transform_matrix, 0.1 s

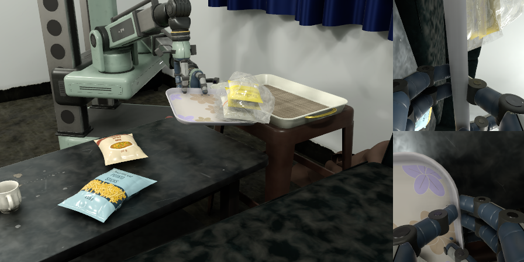R 424 -520 610, 7 -14 -99, -42 90 -15, 0, tips 0 -8 145, 12 6 146, -12 8 146. L 488 -502 591, 43 -90 -4, 2 -3 100, 1, tips 0 5 144, 12 -14 145, -12 -12 145. Camera 739 -1762 1020, -20 89 -40, 98 21 -2
right matrix: -0.906 -0.418 0.069 0.424 -0.424 0.895 -0.138 -0.520 -0.004 -0.154 -0.988 0.610; gripper: 0.000; thumb: 0.000 -0.008 0.145; index: 0.012 0.006 0.146; middle: -0.012 0.008 0.146
left matrix: 0.903 0.024 0.429 0.488 0.430 -0.030 -0.903 -0.502 -0.009 0.999 -0.037 0.591; gripper: 0.001; thumb: 0.000 0.005 0.144; index: 0.012 -0.014 0.145; middle: -0.012 -0.012 0.145

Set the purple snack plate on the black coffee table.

right matrix: -0.925 -0.376 0.060 0.391 -0.380 0.914 -0.142 -0.548 -0.001 -0.154 -0.988 0.582; thumb: 0.000 0.012 0.135; index: 0.012 -0.009 0.139; middle: -0.012 -0.007 0.139
left matrix: 0.924 0.012 0.382 0.458 0.382 -0.014 -0.924 -0.534 -0.006 1.000 -0.017 0.568; gripper: 0.000; thumb: 0.000 -0.016 0.131; index: 0.012 0.005 0.137; middle: -0.012 0.004 0.138
